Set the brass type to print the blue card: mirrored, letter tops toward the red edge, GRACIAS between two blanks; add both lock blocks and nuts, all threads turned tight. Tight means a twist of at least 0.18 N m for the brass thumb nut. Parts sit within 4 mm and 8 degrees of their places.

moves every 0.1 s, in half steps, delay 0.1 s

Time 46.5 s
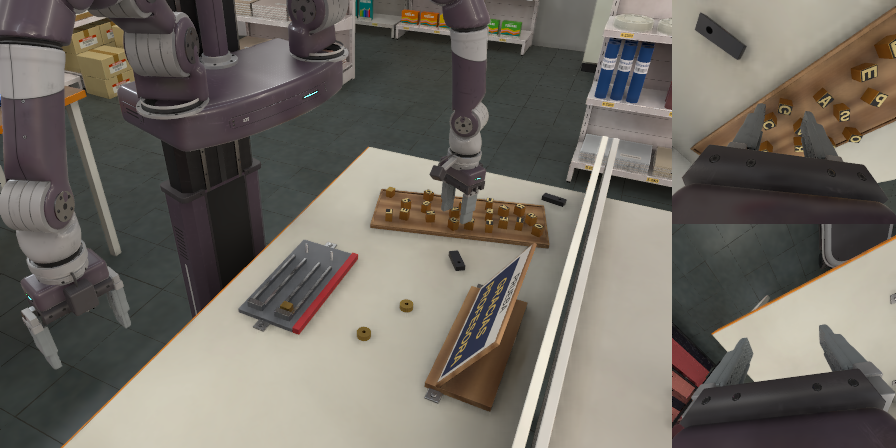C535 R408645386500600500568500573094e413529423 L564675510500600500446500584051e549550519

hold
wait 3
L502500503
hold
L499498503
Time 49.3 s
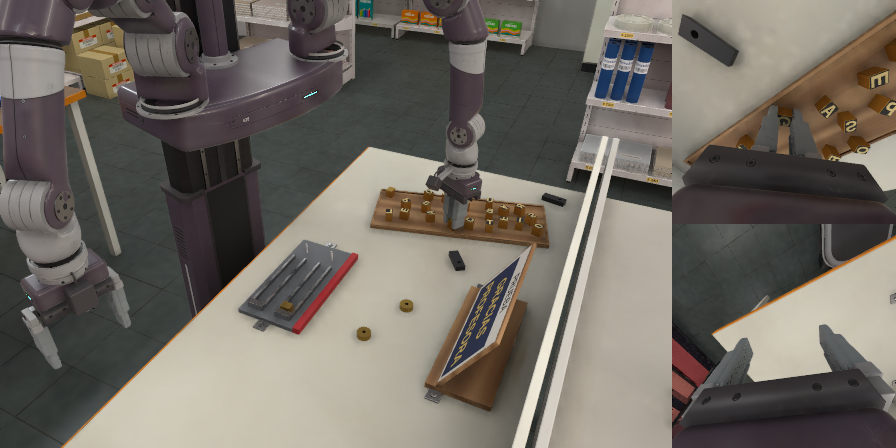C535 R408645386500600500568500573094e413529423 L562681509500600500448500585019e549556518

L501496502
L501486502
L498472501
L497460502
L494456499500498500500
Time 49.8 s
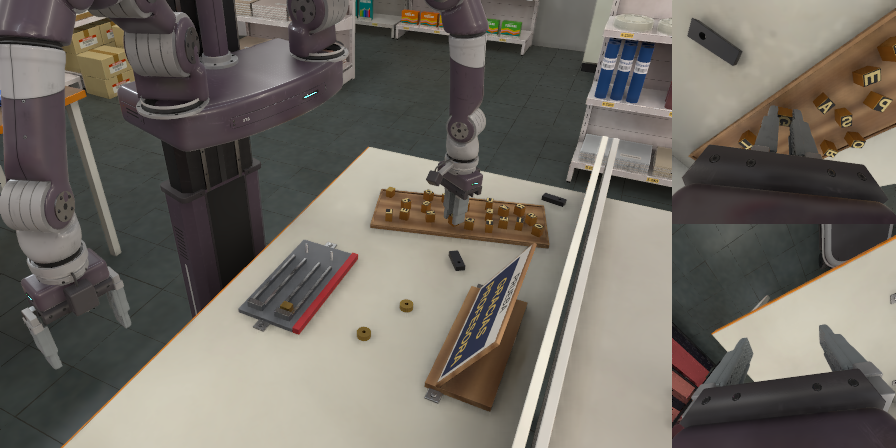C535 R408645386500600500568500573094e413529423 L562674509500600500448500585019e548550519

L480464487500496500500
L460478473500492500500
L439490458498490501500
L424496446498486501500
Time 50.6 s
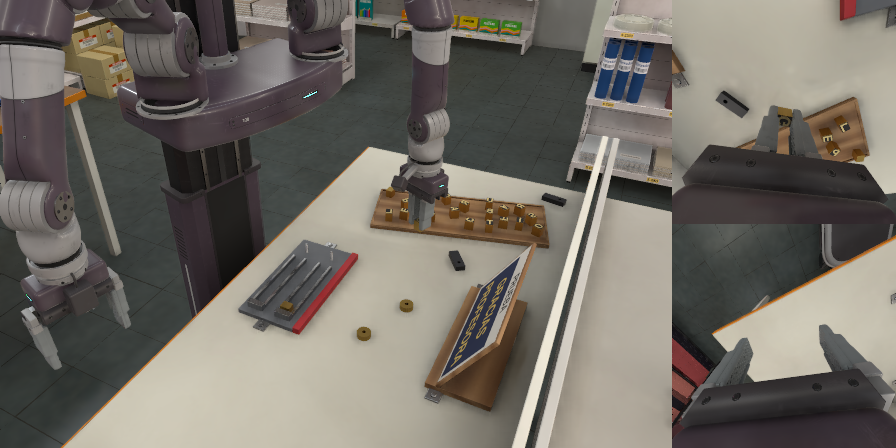C535 R408645386500600500568500573094e413529423 L536670490500600500434500575019e528544501

L418500443500486500500
L418498443498486501500
L415498442498484501500
L415500442498484501500
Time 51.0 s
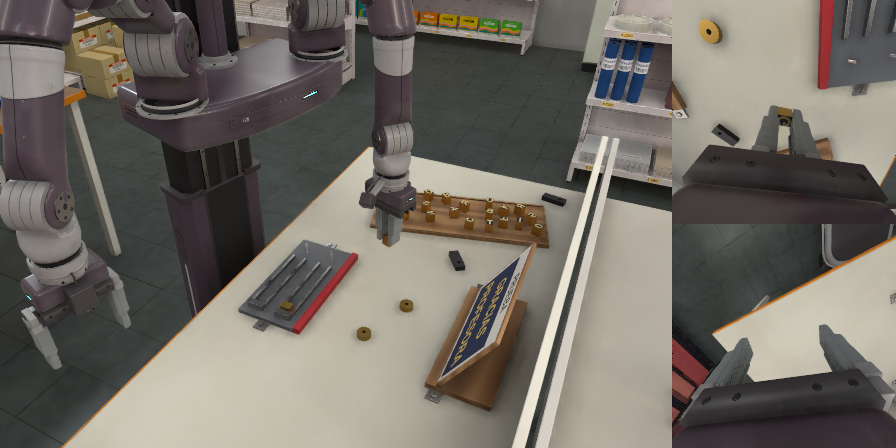C535 R408645386500600500568500573094e413529423 L518670477500600500426500567019e512545491

L417500441498486501500
L416498439500486500500
L416498439500486500500
L417500441498486501500
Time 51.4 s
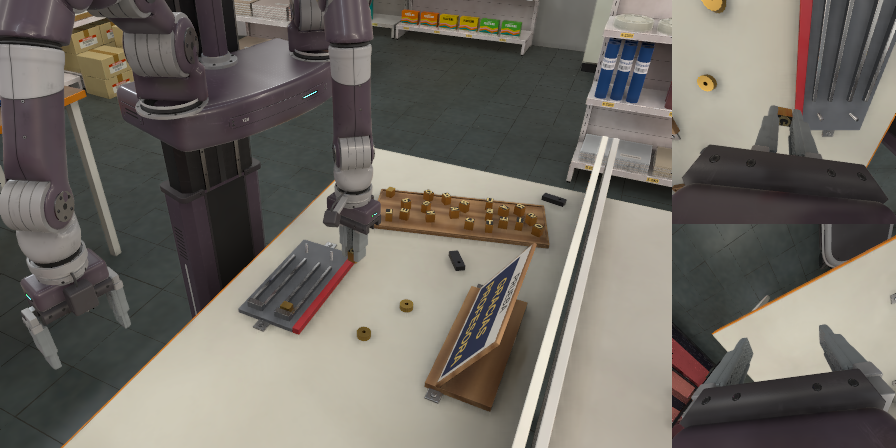C535 R408645386500600500568500573094e413529423 L499670464501600501419500559019e496547485

L417498441498484501500
L417500441498484501500
L420504443498486501500
L428508448498488501500
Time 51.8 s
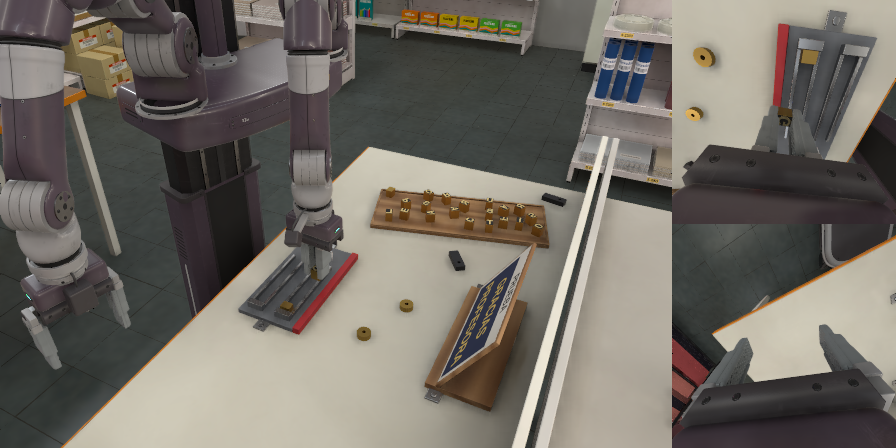C535 R408645386500600500568500573094e413529423 L481671451501600501413500550019e483551482

L450510465498490501500
L473512483
L490506495
hold
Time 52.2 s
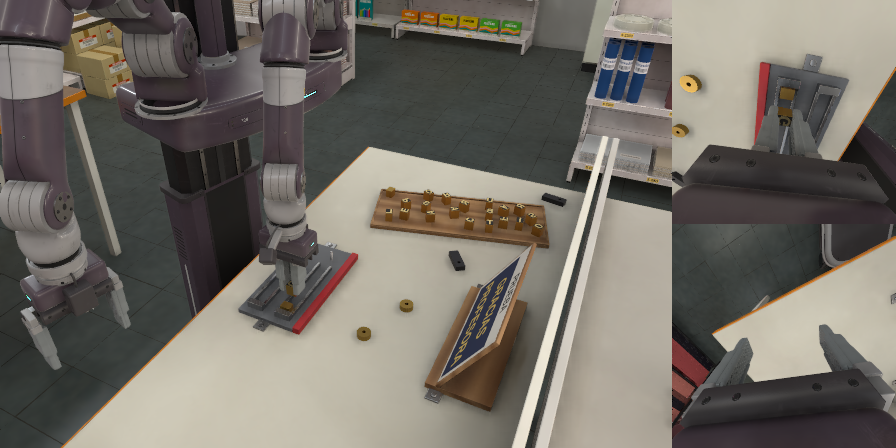C535 R408645386500600500568500573094e413529423 L474673446500600500411500546019e478556481

hold
hold
L501508502
L501516502
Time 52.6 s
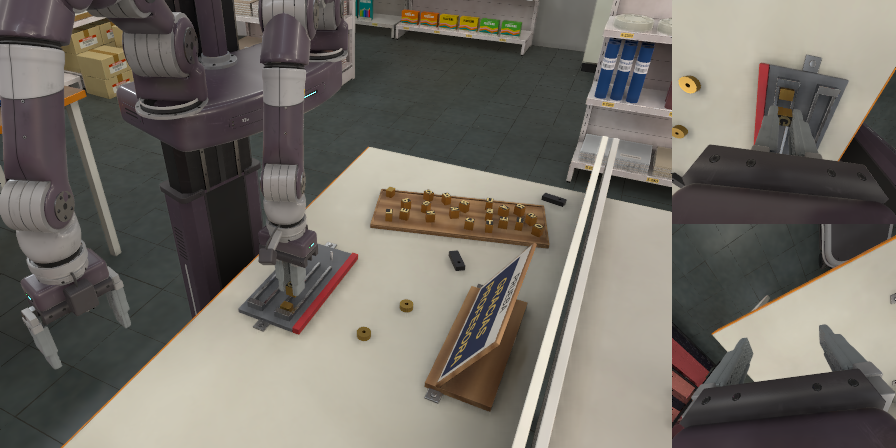C535 R408645386500600500568500573094e413529423 L474674446500600500411500546019e478556481

L501520502
L501522502
L500518500
L499512503
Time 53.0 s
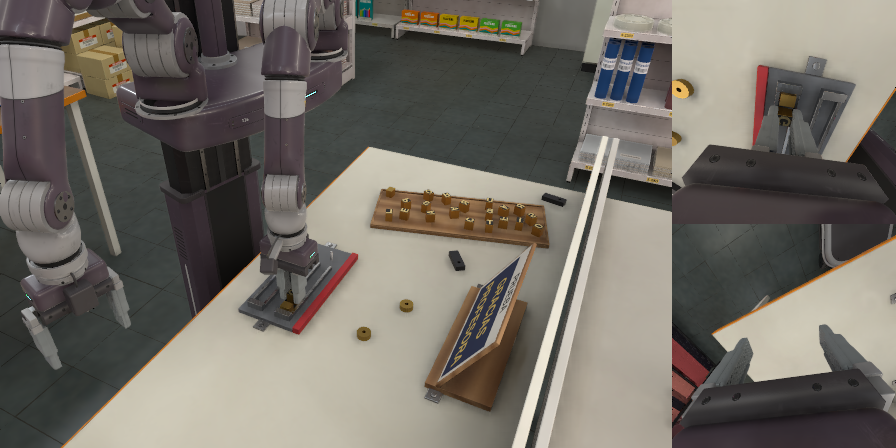C535 R408645386500600500568500573094e413529423 L474679445500600500411500546019e478561480

L499510503
L499506503
hold
hold
L499498503
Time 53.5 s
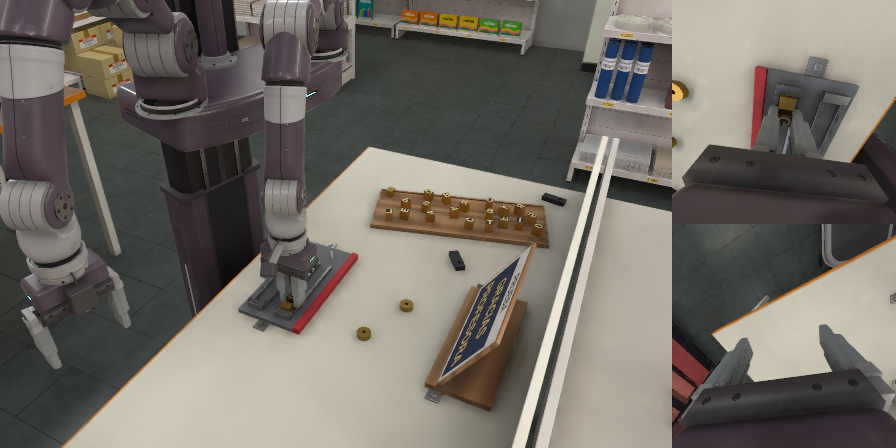C535 R408645386500600500568500573094e413529423 L474680446500600500411500546019e478562480

hold
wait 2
L499498503500500500510
L501500502
hold
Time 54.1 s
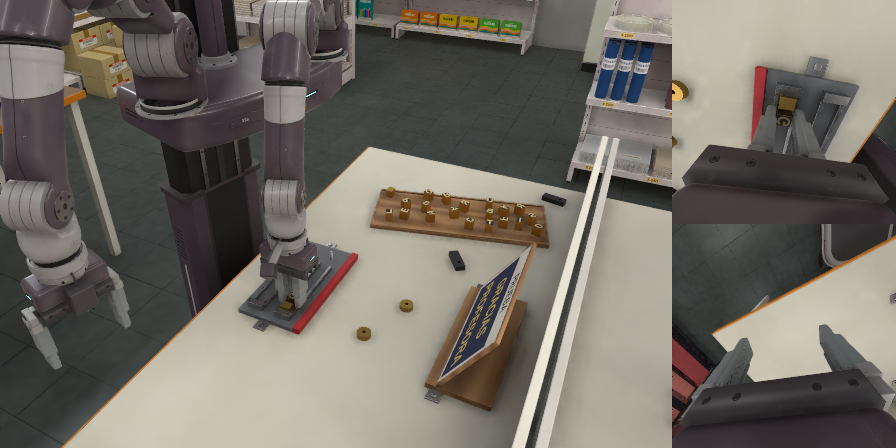C535 R408645386500600500568500573094e413529423 L474680445500600500411500546029e478562480

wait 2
L499496503
L499492503
L499482503
L500472504
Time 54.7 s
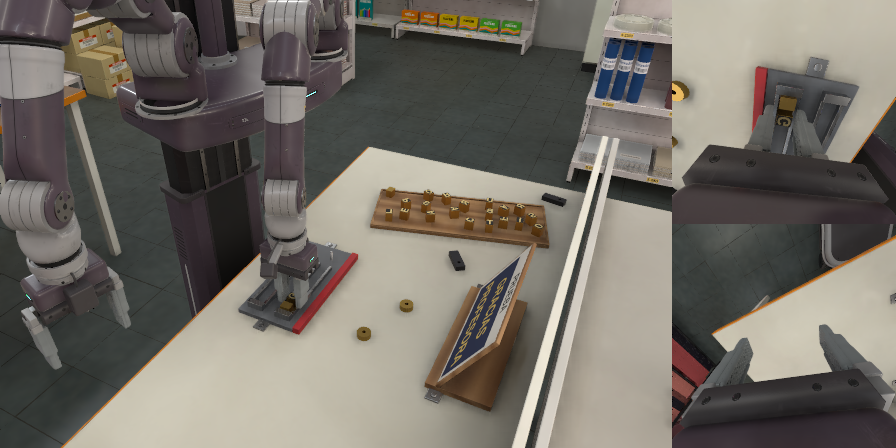C535 R408645386500600500568500573094e413529423 L474679445500600500411500546029e478561480

L504466507
L518468517
L540478534500502500500
L560490552500506500500
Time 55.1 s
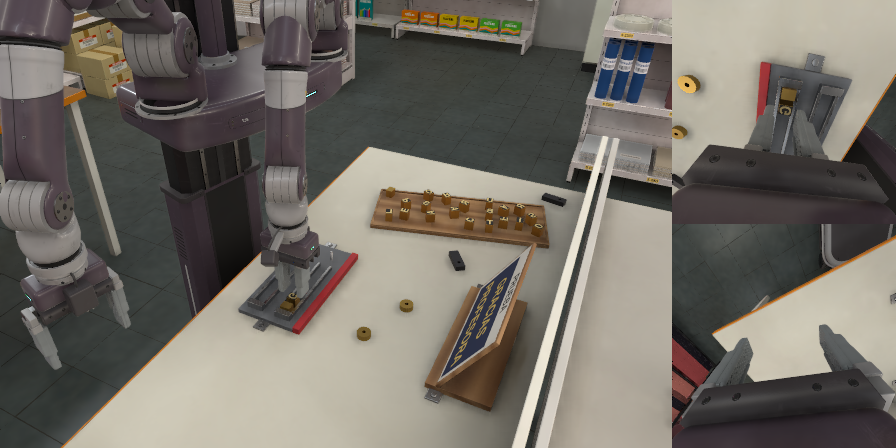C535 R407645386500600500568500573094e413529423 L477673448500600500411500546029e481554482

L572496564500506500500
L577498568500506500500
L579500571500508500500
L578500569500508500500
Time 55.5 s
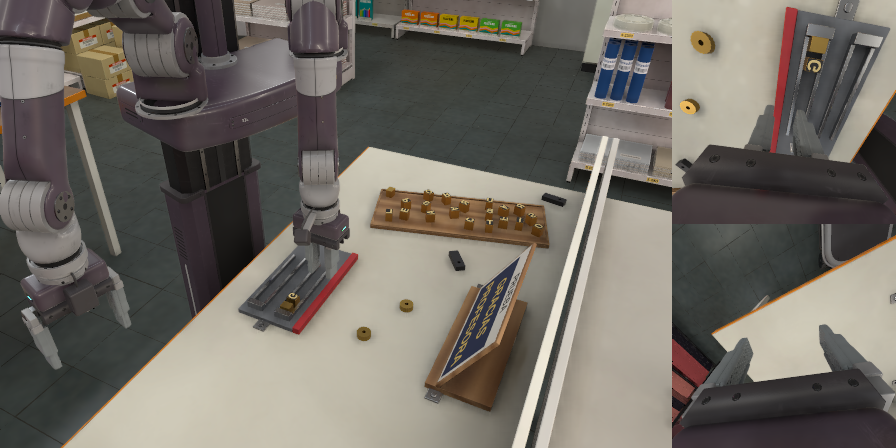C535 R408645386500600500568500573094e413529423 L493672461500600499414500550029e494549485

L578498569502506499500
L579498571502506499500
L578498569500506500500
L580500568500508500500
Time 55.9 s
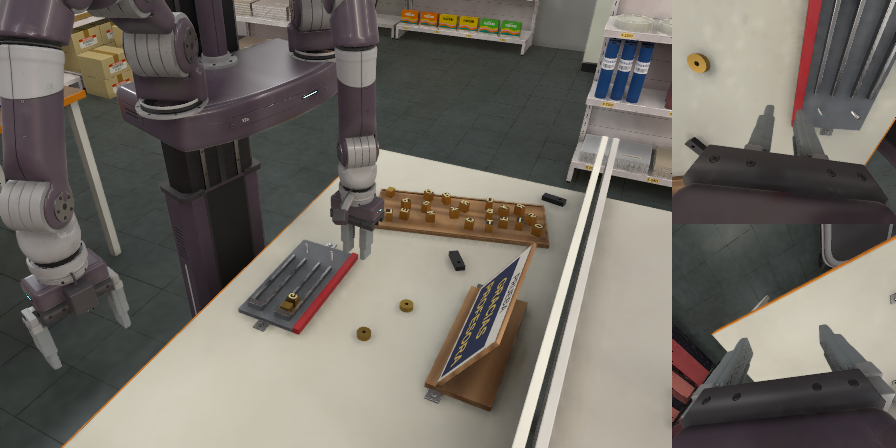C535 R408645386500600500568500573094e413529423 L510672476500600500416500555029e509546490

Re499502498 L580500568500508500500e569500551
Re498502497 L579498567500506500500e561502568
L580498566501506502500
L580498566501506502500
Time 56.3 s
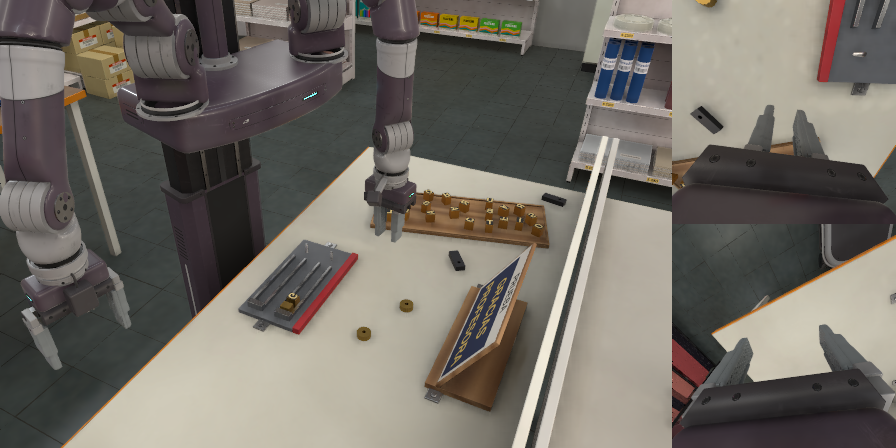C535 R408645386500600500568500573094e413529423 L527672490500600500419501559029e524546501

L582498565500508500500
L582498565500508500500
L583498566500506500500
L584498568500506500500
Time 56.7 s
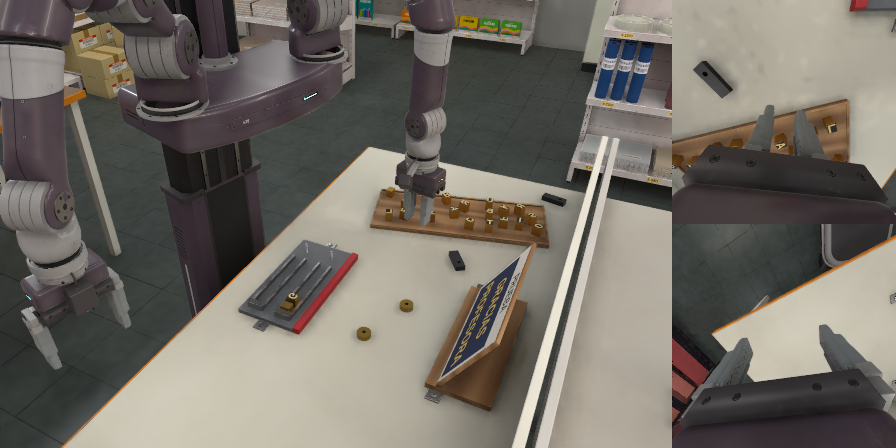C535 R408645386500600500568500573094e413529423 L544673505500600500423500563029e540546513

L585498565500508500500
L584500564500506500500
L582504560500506500500
L572508552500506500500
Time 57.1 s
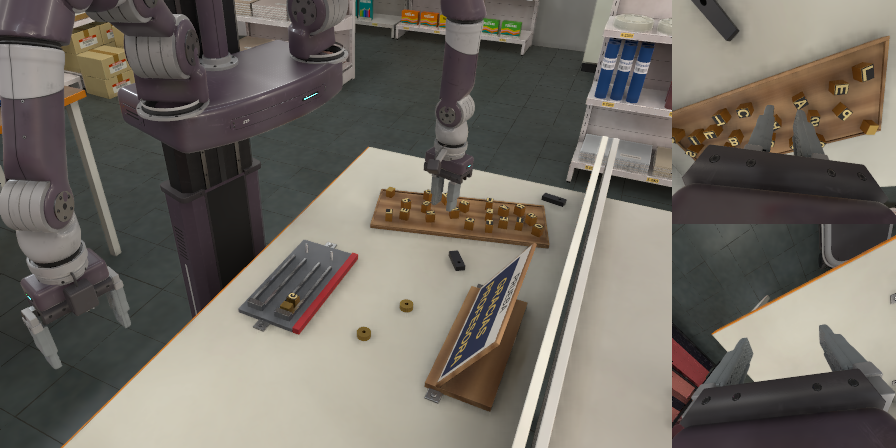C535 R408645386500600500568500573094e413529423 L561673519500600500426500567029e553547526

L548512536
L524510520499502498500
L510506508
hold
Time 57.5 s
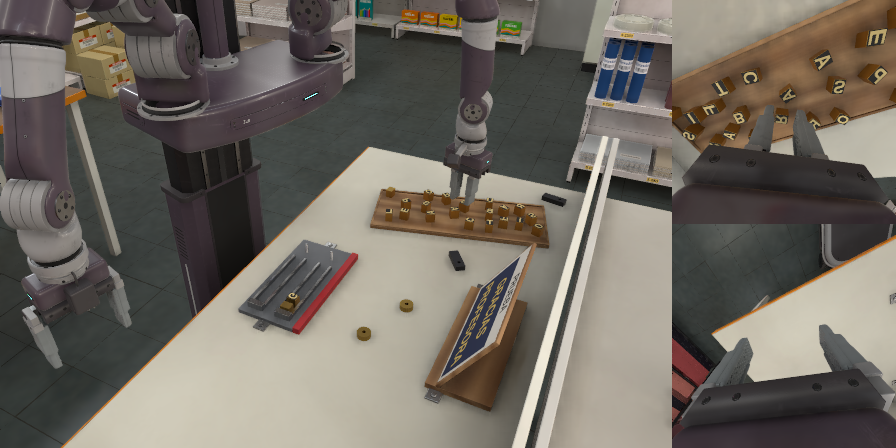C535 R408645386500600500568500573094e413529423 L570675526500600500428500569029e557550532

hold
hold
L502504503500498500500
L503512505500496500500
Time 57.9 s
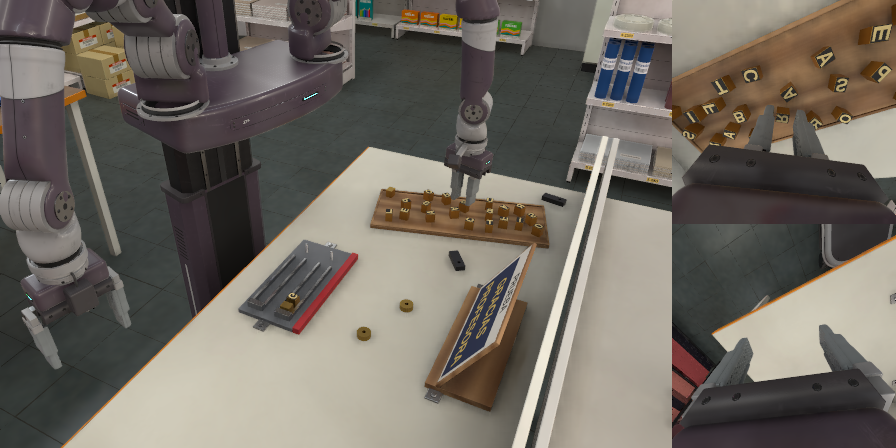C535 R408645386500600500568500573094e413529423 L571676526500600500428500569029e557550532

L502516503
L499518503
L501516502
L501512502
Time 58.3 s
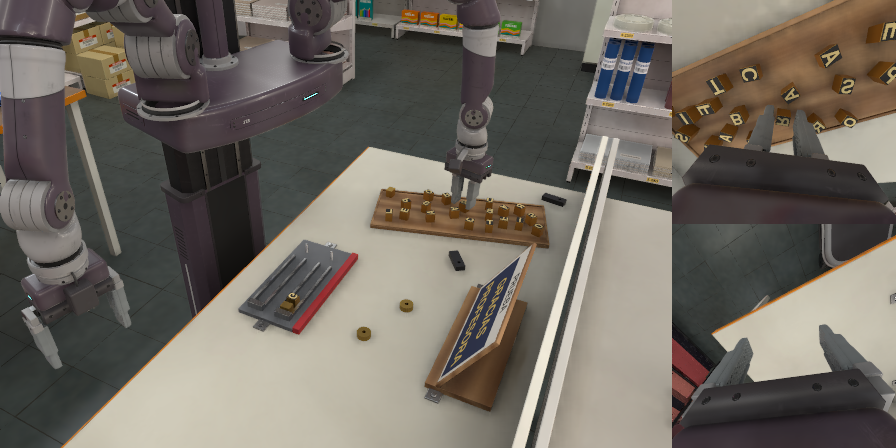C535 R408645386500600500568500573094e413529423 L571679526500600500426500568029e558554532

L498506501
L498502501500500500471
hold
hold
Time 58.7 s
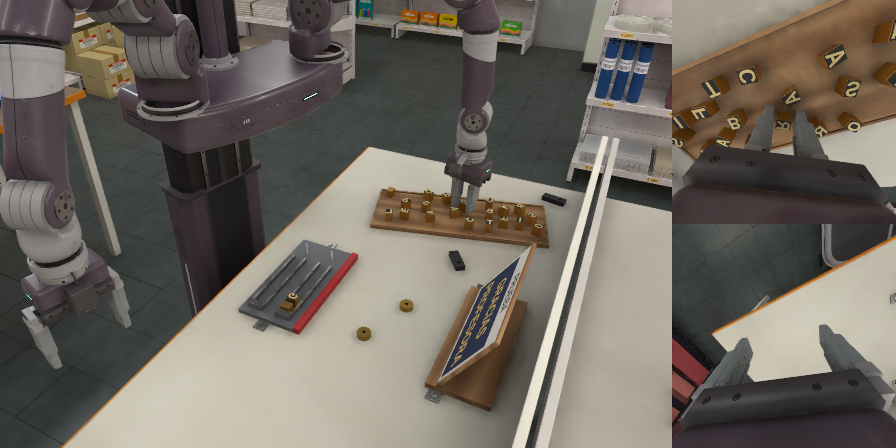C535 R408645386500600500568500573094e413529423 L571681526500600500426500568019e558555531

hold
L499496503
L499486503
L499474503
L498462501
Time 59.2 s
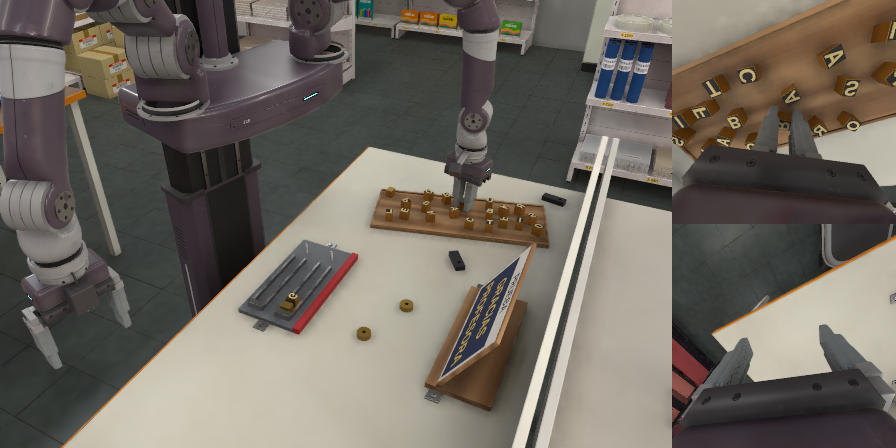C535 R408645386500600500568500573094e413529423 L571679526500600500426500568019e557553532

L494456499500502500500
L482462490500514500500
L465476474500530500500
L438488453500554500500
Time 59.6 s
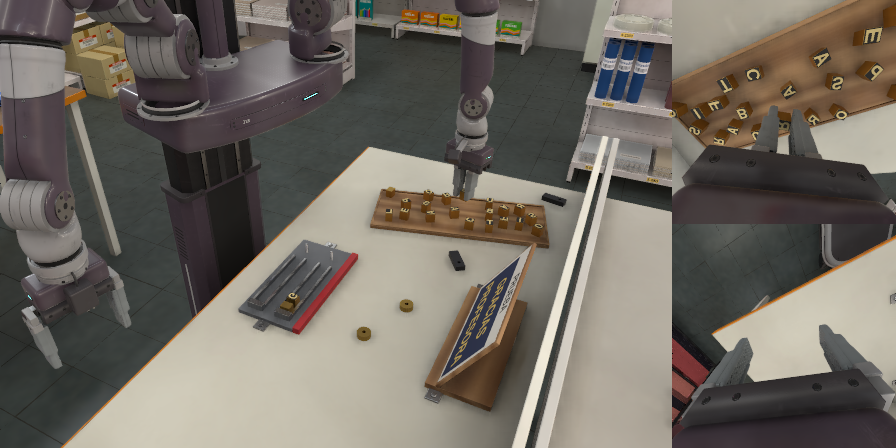C535 R408645386500600500568500573094e413529423 L568671524501600500432500573019e554545529

L417496434498576501500
Re501500502 L401498423499586503500e453494409
L391500422501592502500e441498405
L390502424500592500500e427502404
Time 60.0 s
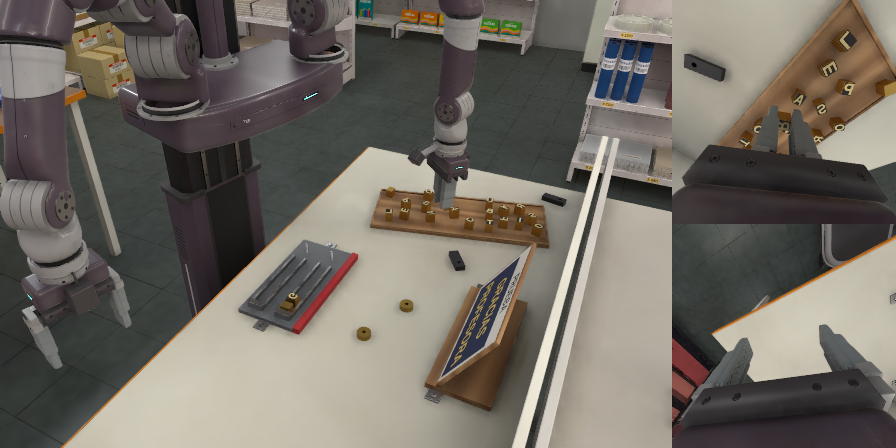C535 R408645386500600500568500573094e413529423 L551670509500600500482500598019e542543511

Re502500499 L390502424500594500500e416502409
L395500421498594501500
L397500420498592501500
L399498419498592501500
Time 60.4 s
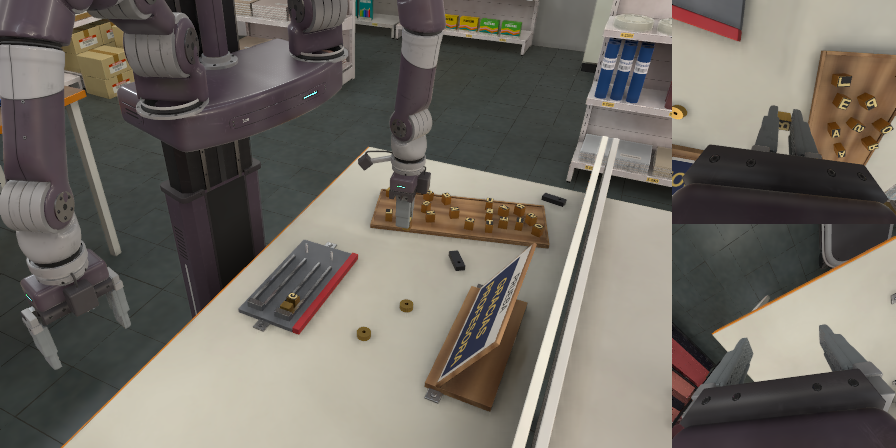C535 R408645386500600500568500573094e413529423 L527670491501600501550499586019e521543493

L398500422499592503500
L396500419498594501500
L396500419498594501500
L397500420498594501500
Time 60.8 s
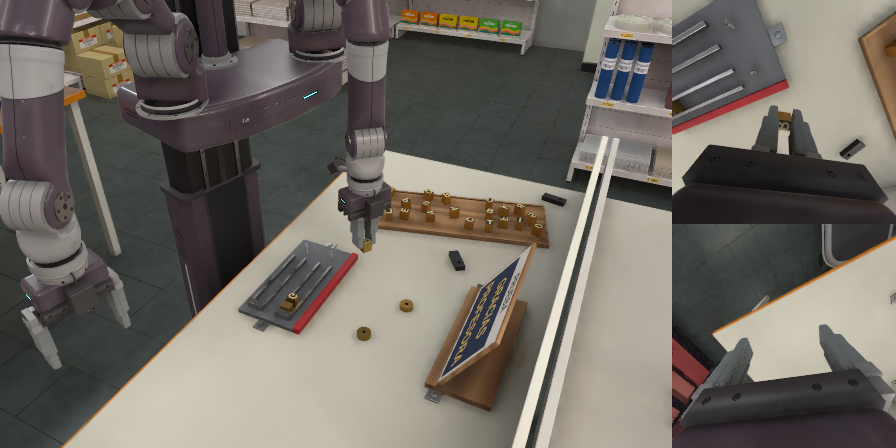C535 R408645386500600500568500573094e413529423 L504670473500600500594499534019e499544484

L397500420498592501500
L407502428498582501500
L420508439501570502500
L449512459499546503500
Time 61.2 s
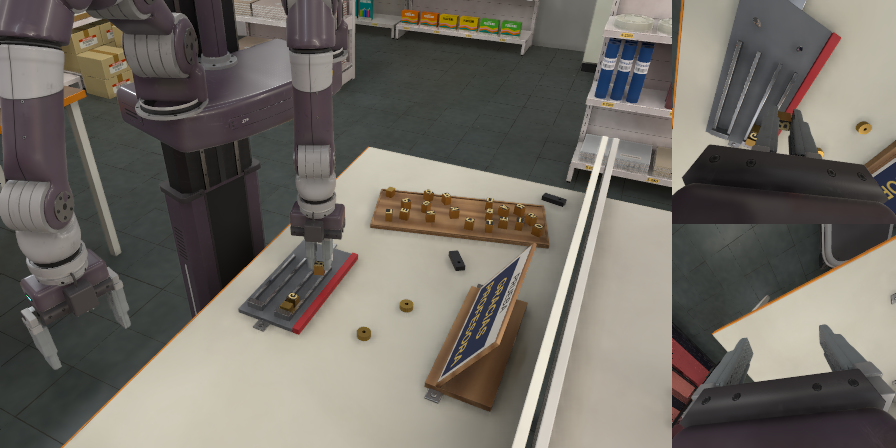C535 R407645386500600500568500573094e413529423 L483671457501600500595499470019e482549481

L473512479498524501500
L491506494498510501500
L497500499
hold
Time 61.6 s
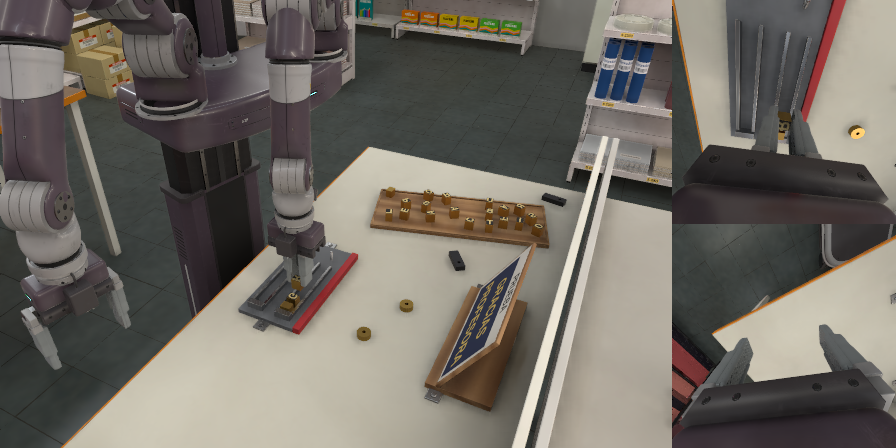C535 R408645386500600500568500573094e413529423 L477673452500600500589500454019e480552480

hold
L500506504
L502516503
L501522502
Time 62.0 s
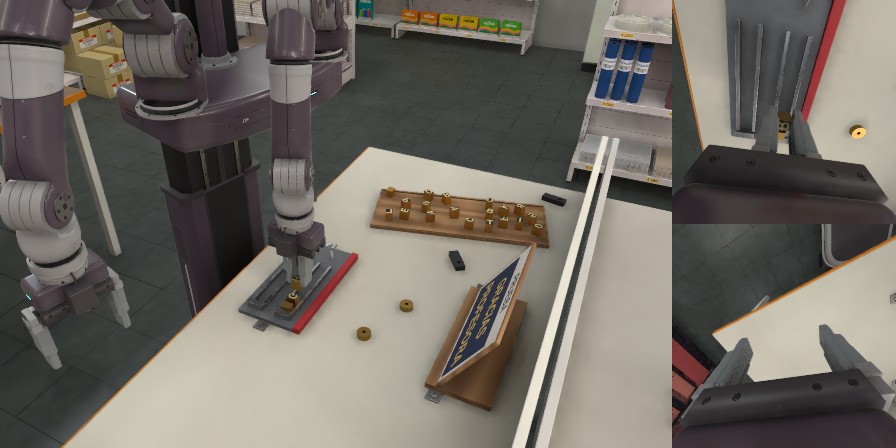C535 R408645386500600500568500573094e413529423 L477674452500600500589500454019e480554480

L500520500
L498518501
L496512498
L496506493
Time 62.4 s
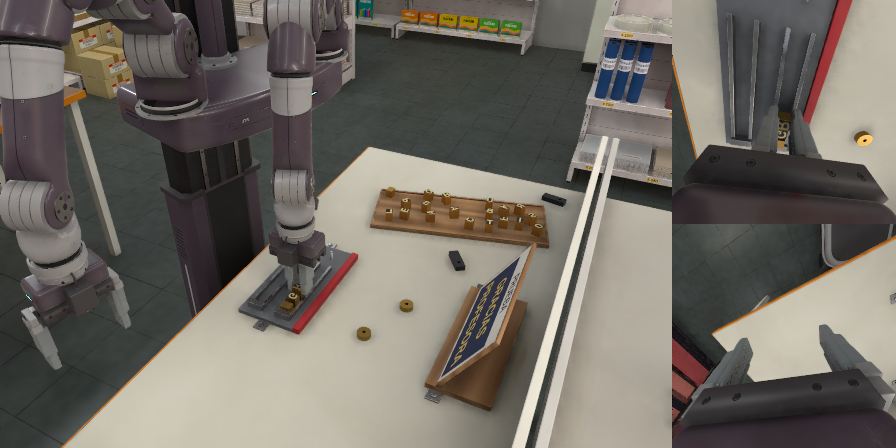C535 R408645386500600500568500573094e413529423 L477679452500600500589500454019e480558479

L494502490
L494500490
L496502493
hold
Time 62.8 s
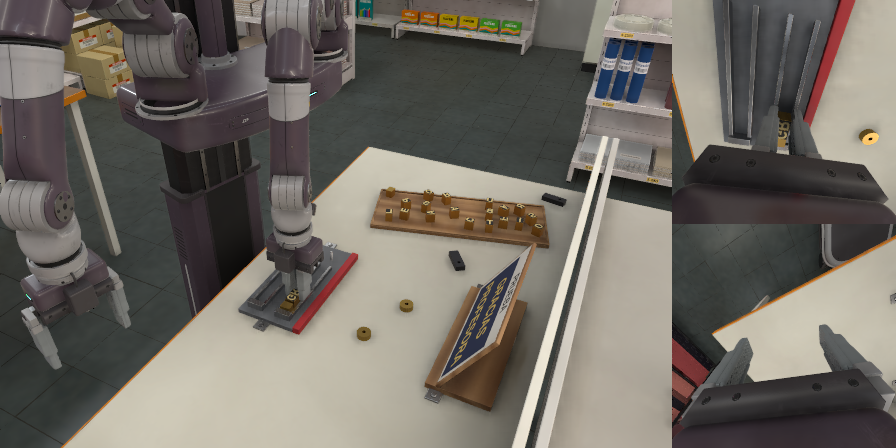C535 R408645386500600500568500573094e413529423 L476680449500600500589500454019e479559478

hold
hold
hold
L499498503
hold
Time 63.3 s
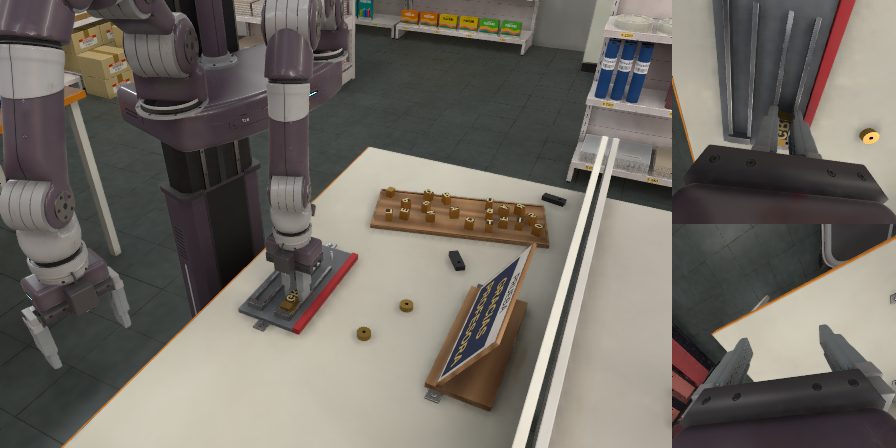C535 R408645386500600500568500573094e413529423 L476680449500600500589500455019e479559479

hold
hold
hold
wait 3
L499498503500500500510
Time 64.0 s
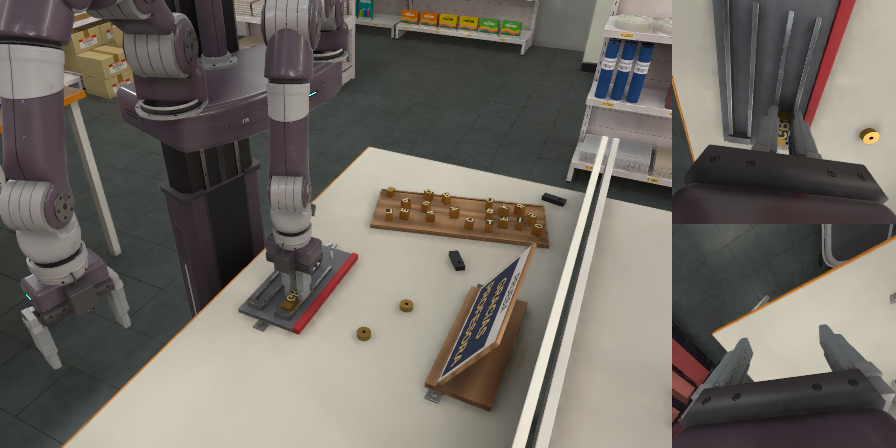C535 R408645386500600500568500573094e413529423 L476680449500600500589500454019e479559479

hold
L500500500
L500500500
hold
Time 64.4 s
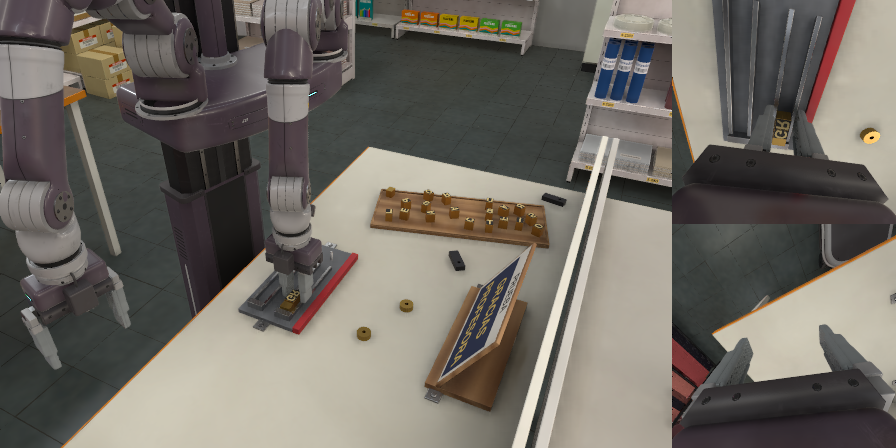C535 R408645386500600500568500573094e413529423 L476680449500600500589500454029e479560478

hold
L499494503
L499484503
L500474504
L504466507
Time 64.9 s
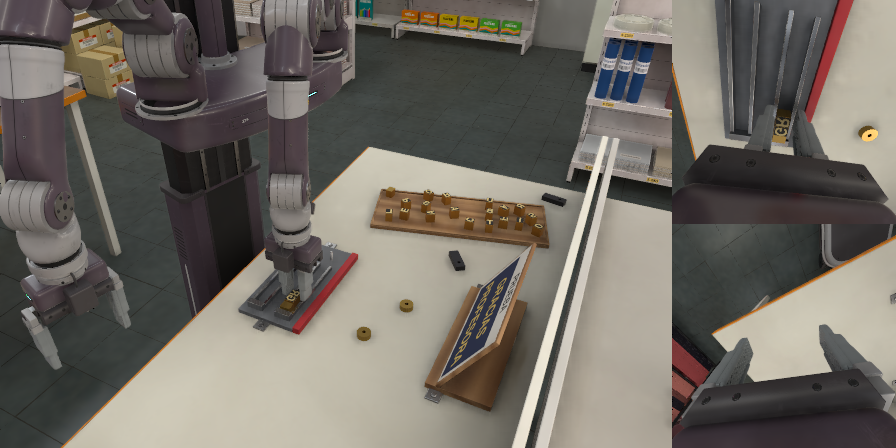C535 R408645386500600500568500573094e413529423 L476677449500600500589500454029e479557479

L513464513500498500500
L533476531500494500500
L552490550500490500500
L567496562500486500500
